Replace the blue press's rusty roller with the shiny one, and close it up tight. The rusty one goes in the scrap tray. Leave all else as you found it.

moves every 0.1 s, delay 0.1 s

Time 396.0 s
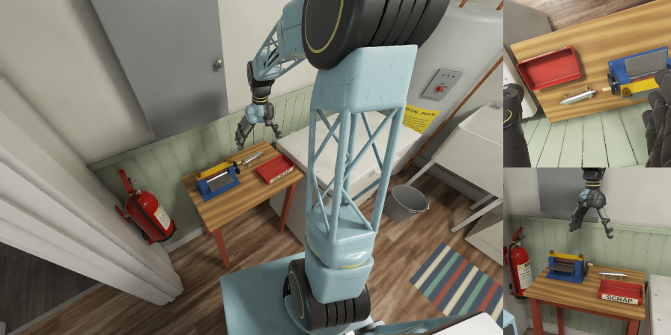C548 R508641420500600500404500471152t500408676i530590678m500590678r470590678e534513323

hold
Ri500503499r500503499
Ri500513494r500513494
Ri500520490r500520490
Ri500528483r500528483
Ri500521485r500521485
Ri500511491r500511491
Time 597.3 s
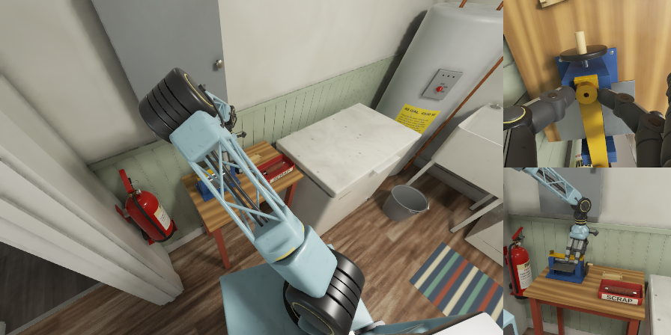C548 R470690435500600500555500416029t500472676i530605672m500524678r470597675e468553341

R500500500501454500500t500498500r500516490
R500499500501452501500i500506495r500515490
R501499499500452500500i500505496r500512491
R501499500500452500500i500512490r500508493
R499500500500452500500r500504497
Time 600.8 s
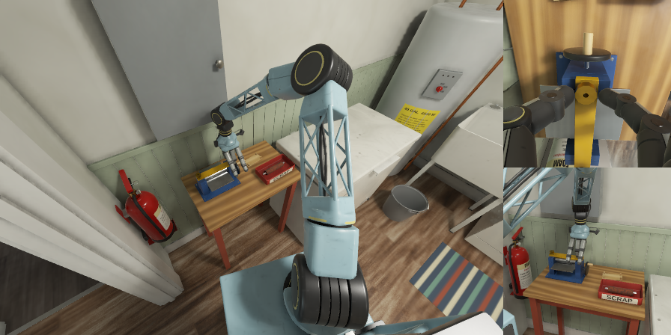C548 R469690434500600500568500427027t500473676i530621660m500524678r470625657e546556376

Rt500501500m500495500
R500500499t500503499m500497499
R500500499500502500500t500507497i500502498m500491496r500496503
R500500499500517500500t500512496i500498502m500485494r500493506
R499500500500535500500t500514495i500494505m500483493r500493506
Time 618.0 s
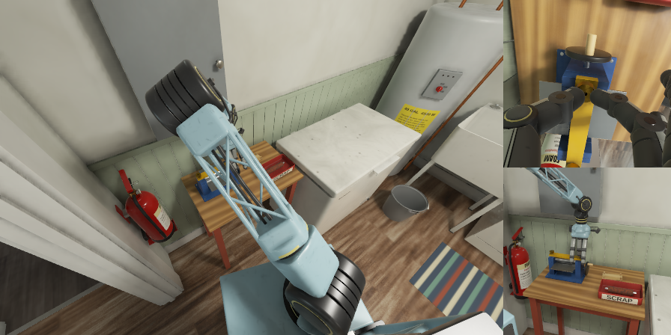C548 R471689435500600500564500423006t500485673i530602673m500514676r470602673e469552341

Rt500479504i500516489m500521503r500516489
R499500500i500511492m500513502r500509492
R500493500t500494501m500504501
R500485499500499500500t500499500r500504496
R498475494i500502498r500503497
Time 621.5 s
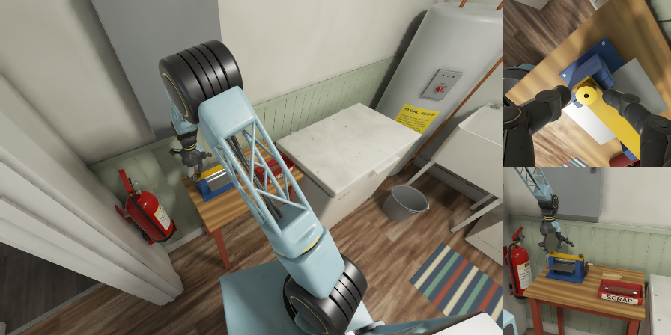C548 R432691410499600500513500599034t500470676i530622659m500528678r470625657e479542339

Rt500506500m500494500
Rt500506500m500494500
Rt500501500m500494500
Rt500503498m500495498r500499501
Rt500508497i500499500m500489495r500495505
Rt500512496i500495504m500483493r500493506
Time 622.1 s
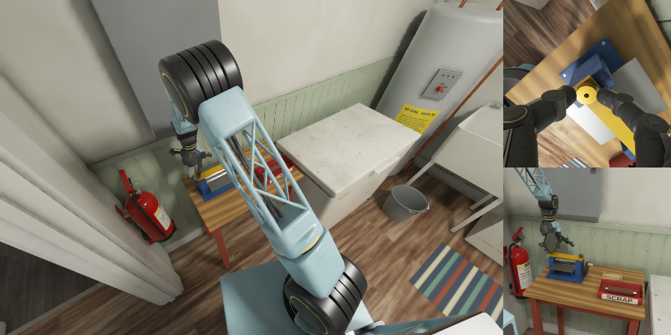C548 R432691410499600500513500599024t500474676i530622660m500522679r470624657e479542339

Rt500513496i500493506m500483493r500493506
Ri500494505r500492506
Ri500495503m500483494r500492506
Ri500496503r500492506
Ri500498501r500492505
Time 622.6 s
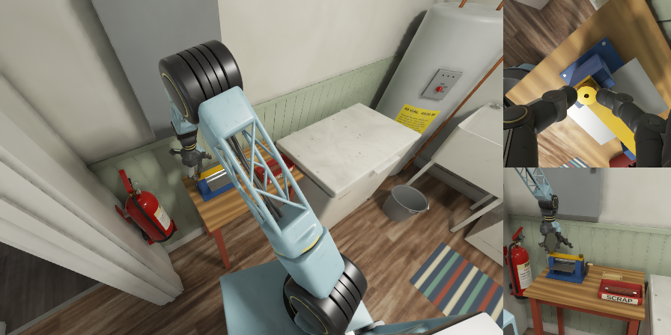C548 R432691410499600500513500599022t500476676i530609670m500521678r470613667e479542339

R500499500500504500500t500519493i500502498m500472488r500494504
R500499500500512500500t500527488m500460479
R500499500500517500500t500528487i500497502m500460478r500495503
R500500500500518499500t500528487i500493504m500460478r500496502
R501501500500519499500t500526488m500460478
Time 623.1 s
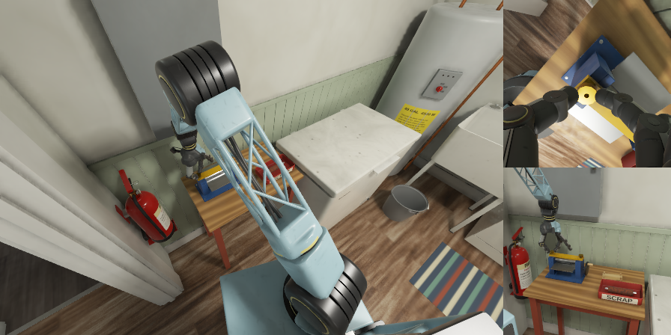C548 R432690410499600500531500595010t500482673i530607670m500515676r470604672e476542337

R500505498500519500500t500518492i500496502m500468483r500497501
R500505498500519500500i500496502m500467482r500497502
R500505498500519499500i500496502r500496502
R500505498499519499500
R500505498499519500500
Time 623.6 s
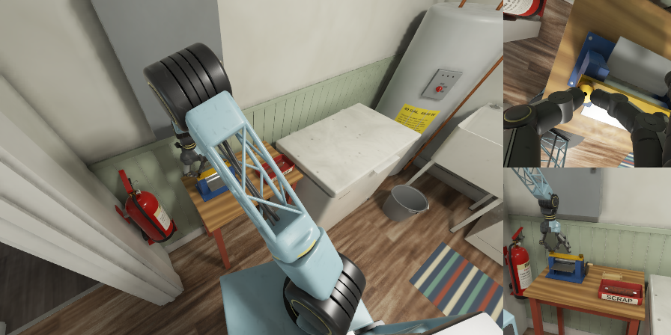C548 R433689410500600501562500578006t500485673i530599675m500514675r470599675e473542334

R499505498500519500500t500519491i500498501m500467481r500498500
R499505498500519499500
R499505498499517499500i500498501r500498501
R499505498499512500500
R499505498500508500500
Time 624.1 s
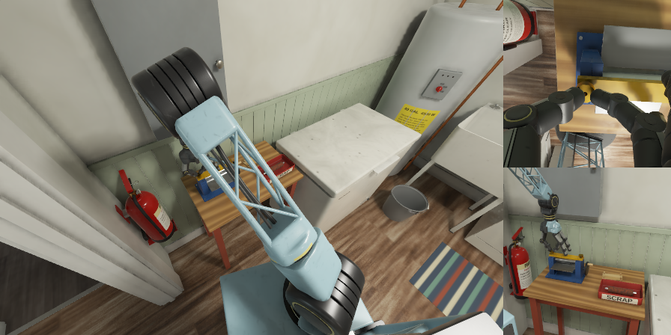C548 R433689410500600500584500554006t500485673i530597676m500514675r470596676e469543331

R499505498500507500500
R499505498500507500500
R499500500500498500500
hold
hold
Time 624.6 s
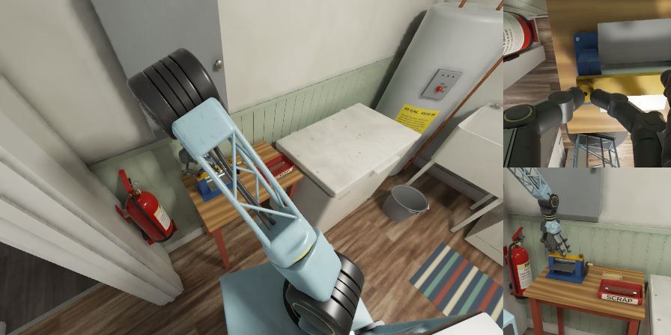C548 R433689410500600500586500550006t500485673i530597676m500514676r470595676e470543331

hold
hold
R499500500500499500500t500515493i500502499m500471484r500502499
Rt500502498i500513492m500488494r500514492
Rt500487502i500517490m500510501r500520489
Rt500482503i500522485m500518502r500525483
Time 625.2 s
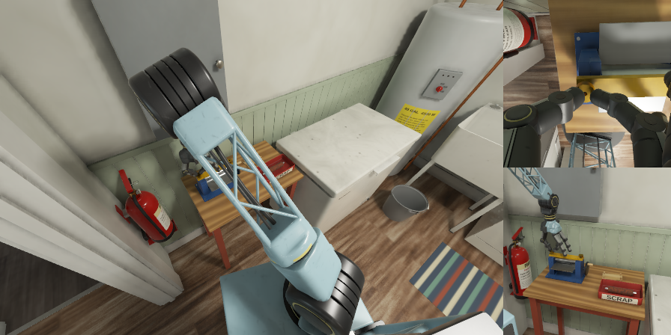C548 R433689410500600500586500550012t500481673i530610668m500516675r470612668e469543331

Rt500479504i500516489m500521504r500515489
R500499500500499499500i500512491m500512502r500509492
R501493500t500495501r500508493
R501486498500499500500t500499500r500505496
R506479491500496500500t500497500m500504500r500504496
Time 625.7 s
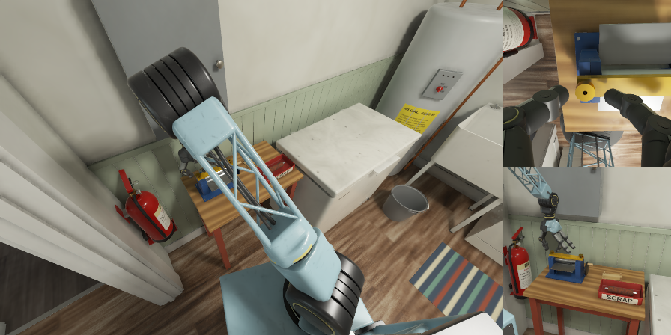C548 R433686410500600501586499551044t500465676i530623658m500532678r470624658e470542329

R512476483499491500500t500494500i500502498m500507500r500501499
R520480471500484500500t500490500m500510500r500501499
R527486462500479500500t500489500m500511500
R528487460500474500500t500488500m500512500
R526486463499469500500t500488500m500512500
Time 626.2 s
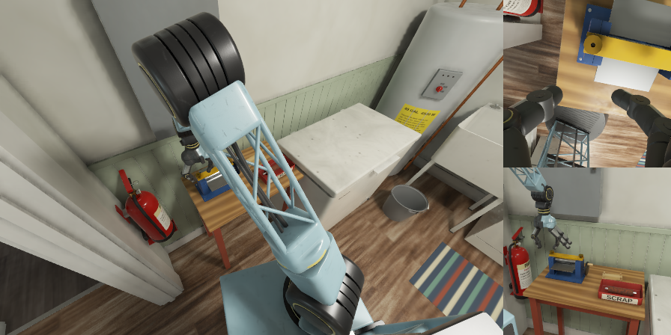C548 R444676394500600501564499576068t500454676i530623659m500545678r470625657e484527320

R521486471499461499500t500487500m500512500
R516486478500454499500t500487500m500511500
R513486482499452499500t500487500m500511500
R512486484499453499500t500488500m500511500
R510487487499456500500t500488500m500512500
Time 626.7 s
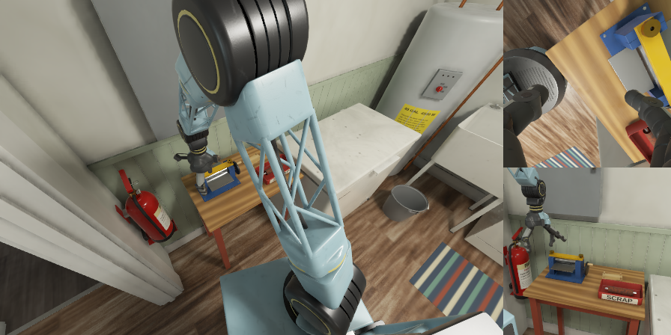C548 R453668382500600501486499599104t500436676i530623659m500563678r470625657e501517314

R508488489499461500500t500487500m500512500
R506491492500470500500t500487499m500511499
R504494494500480500500t500489499m500511499
R502497497499490500500t500489500m500511500
Rt500488500m500512500
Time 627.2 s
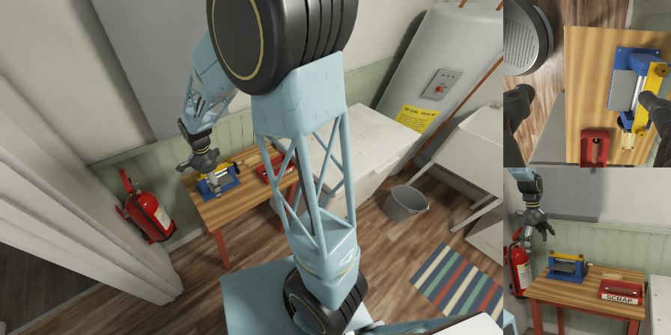C548 R456664378500600500440500580139t500419676i530623659m500581678r470625657e508514313

Rt500489500m500510500
hold
Rm500502500
hold
hold
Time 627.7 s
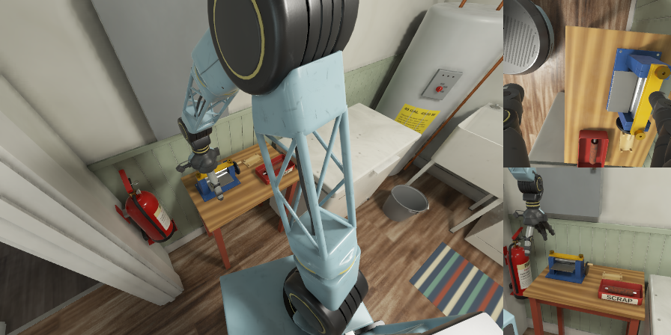C548 R456664378500600500440500580152t500408676i530623659m500591678r470625657e508514313

hold
hold
hold
hold
hold
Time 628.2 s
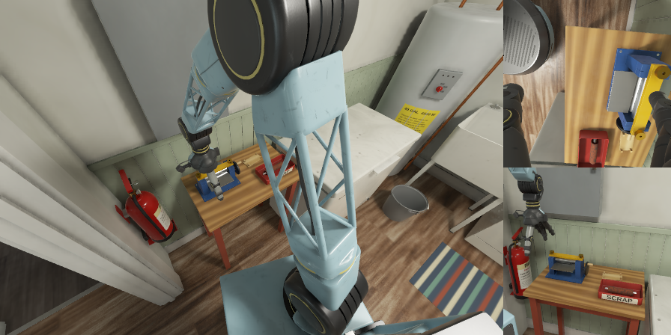C548 R456664378500600500440500580152t500407676i530623659m500591678r470625657e508514313

hold
hold
hold
hold
hold
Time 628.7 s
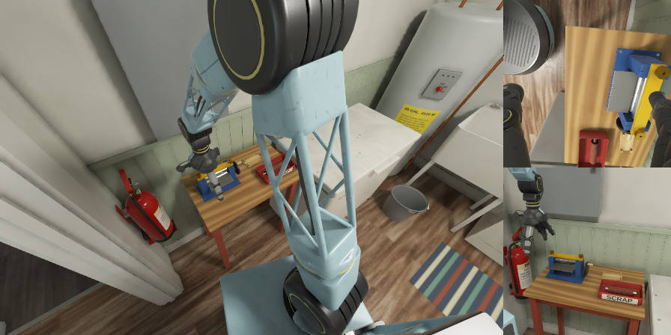C548 R456664378500600500440500580152t500407676i530623659m500591678r470625657e508514313

done
